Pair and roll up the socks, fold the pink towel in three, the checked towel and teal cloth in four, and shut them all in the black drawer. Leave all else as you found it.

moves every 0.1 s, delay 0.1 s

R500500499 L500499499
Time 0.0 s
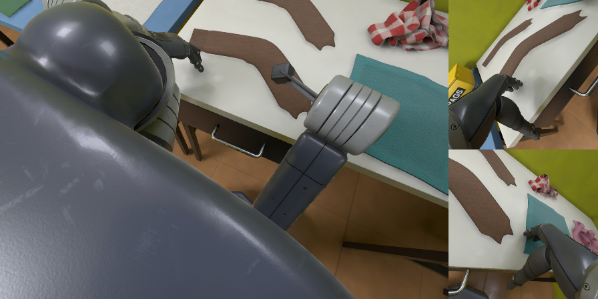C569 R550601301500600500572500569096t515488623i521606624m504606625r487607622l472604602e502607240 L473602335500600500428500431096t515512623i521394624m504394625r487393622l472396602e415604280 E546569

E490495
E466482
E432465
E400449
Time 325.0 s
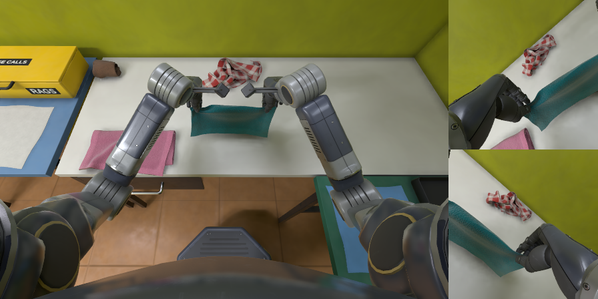C562 R533627355500600504496496600001t515535625i521551626m501551626r487547622l472549609e576621277 L479627355501600504494504400001t515464625i521449626m502448627r487453622l472451610e430621282 E500562

hold
hold
hold
hold
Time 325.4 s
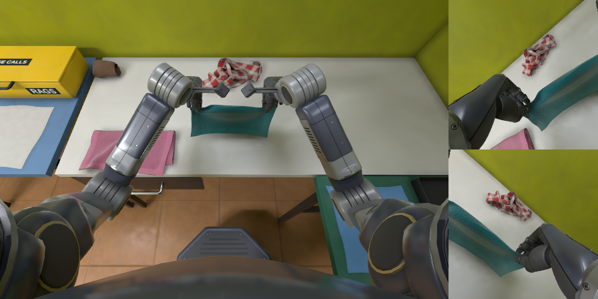C562 R533627355500600504496496600001t515535625i521551626m501551626r487547622l472549609e576621277 L479627355501600504494504400001t515464625i521449626m502448627r487453622l472451610e430621282 E500562

hold
hold
hold
hold
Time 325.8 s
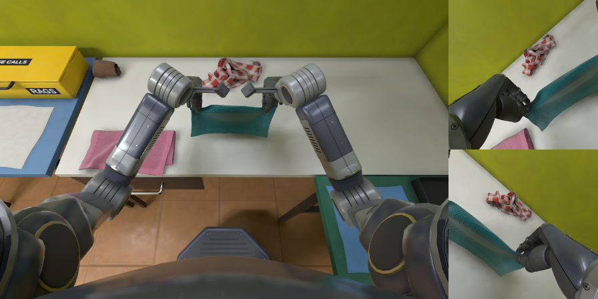C562 R533627355500600504496496600001t515535625i521551626m501551626r487547622l472549609e576621277 L479627355501600504494504400001t515464625i521449626m502448627r487453622l472451610e430621282 E500562

hold
hold
hold
hold
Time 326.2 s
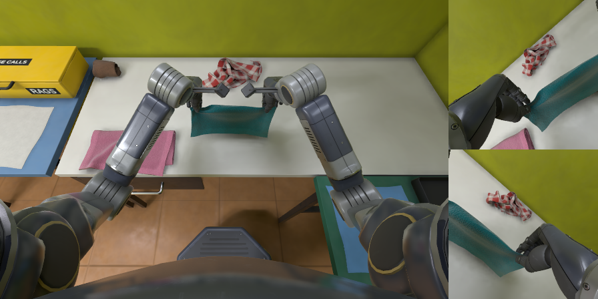C562 R533627355500600504496496600001t515535625i521551626m501551626r487547622l472549609e576621277 L479627355501600504494504400001t515464625i521449626m502448627r487453622l472451610e430621282 E500562

hold
hold
hold
hold
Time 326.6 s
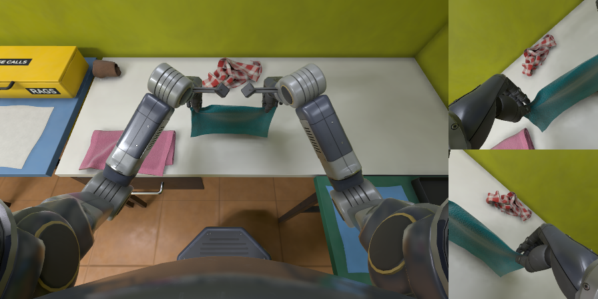C562 R533627355500600504496496600001t515535625i521551626m501551626r487547622l472549609e576621277 L479627355501600504494504400001t515464625i521449626m502448627r487453622l472451610e430621282 E500562

hold
hold
hold
hold
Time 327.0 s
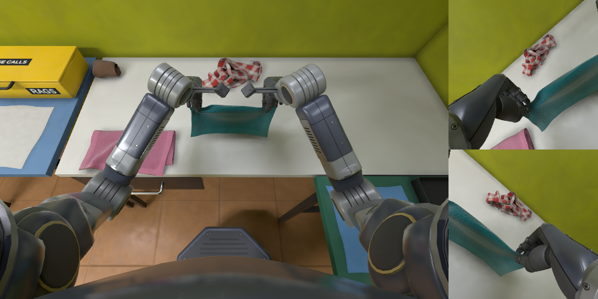C562 R533627355500600504496496600001t515535625i521551626m501551626r487547622l472549609e576621277 L479627355501600504494504400001t515464625i521449626m502448627r487453622l472451610e430621282 E500562

hold
Le510504497
Le517507494
Le517507494
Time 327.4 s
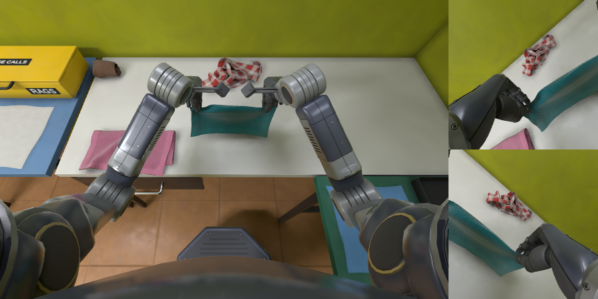C562 R533627355500600503496497600001t515535625i521551626m501551626r487547622l472549609e576621277 L479627355501600504494504400001t515464625i521449626m502448627r487453622l472451610e431622281 E500562

Le516506494
hold
Re492503498 Le506501498
Re487506497
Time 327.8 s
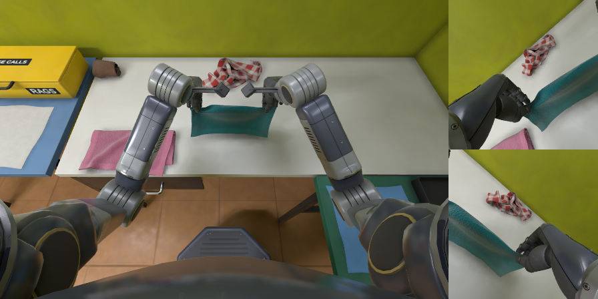C562 R533627355500600504496496600001t515535625i521551626m501551626r487547622l472549609e575621277 L478627355501600504494504400001t515464625i521449626m502448627r487453622l472451610e438624278 E500562

R500500500e487506497 L499500500
R500500505503500500500 L499500505503500500500
R500500510506500500500 L500500510506500500500e503502497
R501502516509500500500 L500502516509500500500e504504493
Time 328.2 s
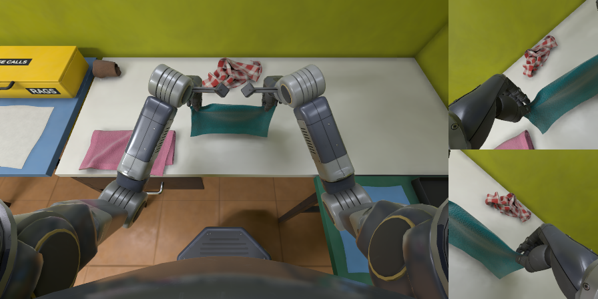C562 R533627358500600508496492600001t515535625i521551626m501551626r487547622l472549609e572623275 L479627358501600508494508400001t515464625i521449626m502447627r487453622l472451610e439625278 E500562

R501504520512500500500 L500504519511500499500e501504490
R500506519513500501500 L499506519513500499500
R500508515514500501500 L499508516514500499500
R500511511515500500500 L499511511515500499500
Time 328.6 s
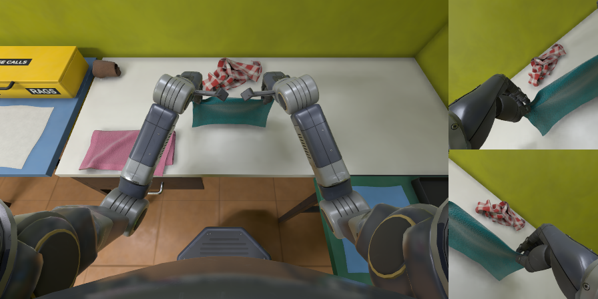C562 R533630366499597523496477597001t515535625i521551626m501551626r487547622l472549609e570625271 L479630366502597523494523403001t515464625i521449626m502447627r487453622l472451610e439626274 E500562

R500512504514500500500 L499512504514500500500
R500510491510500501500 L500511491510500500500
R500507479507500501500m504488494 L500508480507500500500
R500506474505500500500 L500505474505500499500
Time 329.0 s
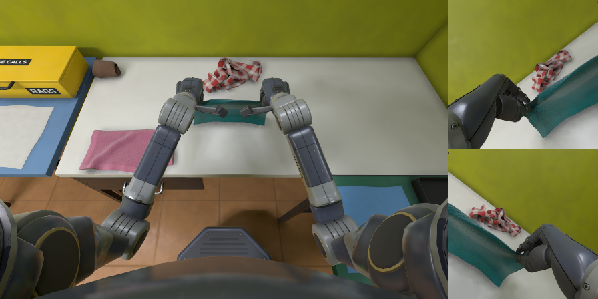C562 R533635365498592540496460591001t516536625i522551626m503552627r487547622l472549609e562631253 L479635365502592540494540409001t515463625i521448626m502447627r487453622l472451610e441631258 E500562

R500505473503500500500m502487493 L499505473504500499500
R500505474502500500500 L499506474503500500500
R500506476503500500500 L500506475502500500500
R500508477 L500507476502500500500
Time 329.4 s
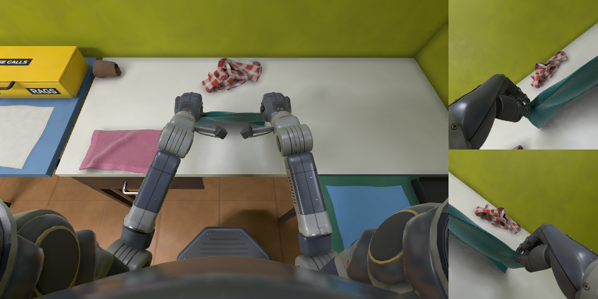C562 R533637355498590544496456590001t516536625i522552626m502552626r487547622l472549609e552632241 L479637356503590544495544410001t515463625i521448626m502447627r487453622l472451610e444632246 E500562

R500509477502500500500 L500509477502500500500
R500509477502500500500 L500510477502500500500
R500511477502500500500 L500511478502500500500
R500512478502500500500 L500513479502500500500
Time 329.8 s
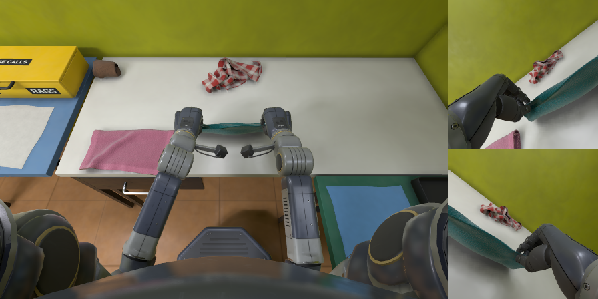C562 R533641346498588547496453588001t516536625i522552626m501552626r487547622l472549609e539628225 L479641346503588547495547412000t515463625i521448626m502447627r487453622l472451610e447631231 E500562

R500514479502500500500 L500514479502500500500
R500515480 L500514479
R500515480501500500500 L500514480501500500500
R500515481 L500515481
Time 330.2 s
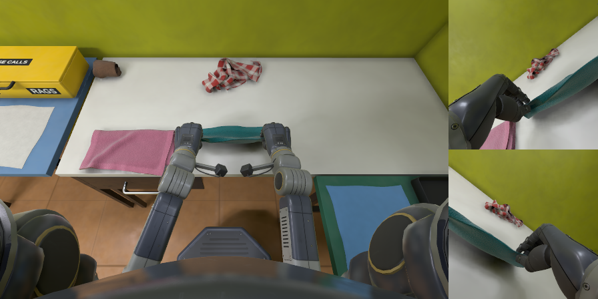C562 R533648336498587549496451587001t516536625i522552626m501552626r487547622l472549609e534621211 L479648336503587549495549413000t515463625i521448626m502447627r487453622l472451610e451625215 E500562

R500515481501500500500 L500516481501500500500
R501515480 L499515481
R501514480 L500514481
R500513483 L500513482
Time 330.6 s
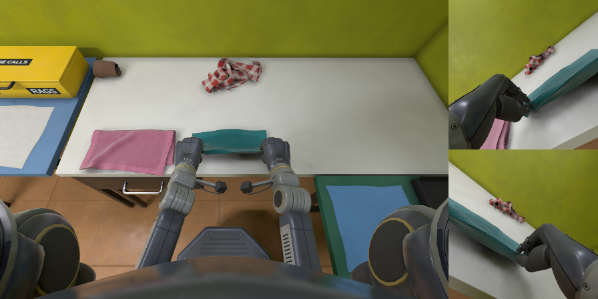C562 R533655328498586550496450586001t516536625i522552626m501552626r487547622l472549609e536617203 L478655328504587550495550413000t515463625i521448626m502447627r487453622l472451610e456619205 E500562

R500511486 L500511485
R500507490 L500508490
R500505493 L500505494
L500502497
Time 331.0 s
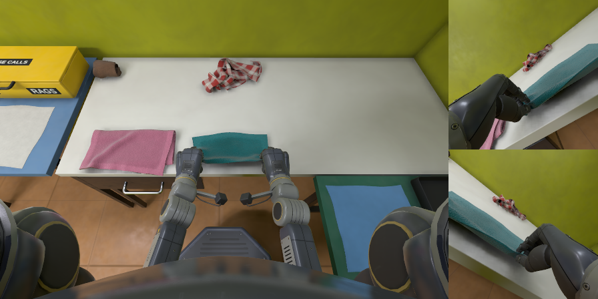C562 R533658323498587550496450586001t516536625i522552626m501552626r487547622l472549609e537614199 L478658324504587550495550414000t515463625i521448626m502447627r487453622l472451610e460615201 E500562

hold
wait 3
L499500500
R499499500
hold
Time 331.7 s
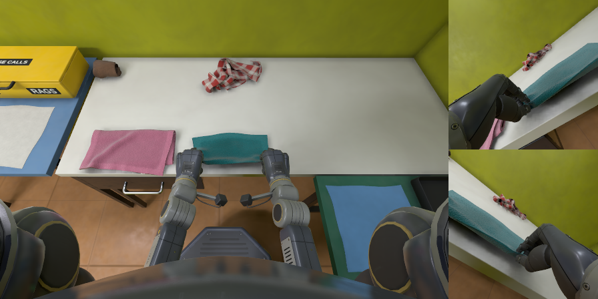C562 R533658323498587550496450586001t516536625i522552626m501552626r487547622l472549609e537614199 L478658323504587550495550413000t515463625i521448626m502447627r487453622l472451610e460615200 E500562

R500500500
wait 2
Rt503532485i497481491m503491495r500502500l500502500 Lt504468485i498519491m503510494r500498500l500498500
Rt501514494i499496497m502501497r500511501l499510501 Lt501486494i499504497m502499497r499489501l498489501
Rt499494499i499513500m502514500r500516500l499517501 Lt500506499i500488499m501489498r500484500l499482501
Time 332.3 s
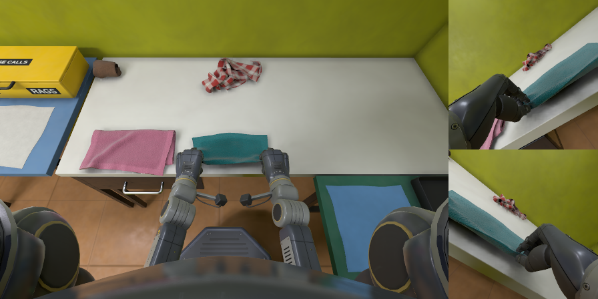C562 R533658323498587550496450587001t516536625i523552626m502553627r487548622l472550609e537614199 L478658323503587550495550413001t515463625i521448626m503446627r487451622l472450610e460615200 E500562

Rt499488500i499517500m502513499r500516500l500517500 Lt499513500i500484500m501489498r500482501l500483500
Rt499485501i499516499m502514499r501509499 L500499500t499516501i500484499m501487499r501491499
Rt499491501i499508499m501507499r500508500l501507499 Lt500510501i500491500m501492500r500493499l501494499
Rt500497500i499502499m500503500r500505500 Lt500503500i500498500m500497500
